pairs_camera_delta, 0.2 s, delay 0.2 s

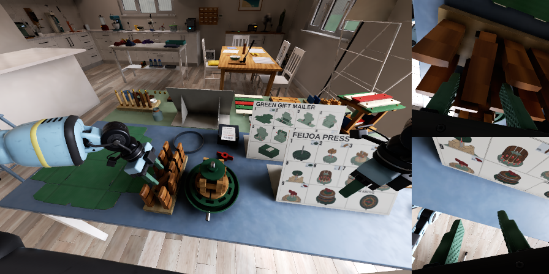R 410 144 385, 1 74 68, 92 -27 29, 50. L -185 142 525, 35 70 62, 4 -68 74, 58. Base. Camera 586, 0 -74 -67

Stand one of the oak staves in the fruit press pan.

R: position x=+0 y=+0 z=+0 | L: position x=+4 y=+7 z=+4 rotation rx=-0.5 ry=+1.2 rz=+2.1 | base forward=+0 left=+0 turn_left=+0.0
